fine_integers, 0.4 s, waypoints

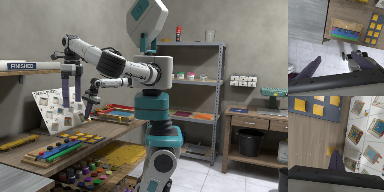R 516 -285 852, 27 1 -96, 90 -36 25, 0. L 380 330 1079, 0 0 -100, 0 -100 0, 128. Base. Camera -7 1341 1275, 7 -99 -15, -100 -7 3
51588,-28540,85233,24504,16924,3415,0,37983,33005,107906,31404,2,4,12800,0,0,0

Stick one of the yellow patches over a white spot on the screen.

46838,-43012,86692,25048,17348,2085,0,37968,32999,107920,31417,2,5,12800,-1,2,3
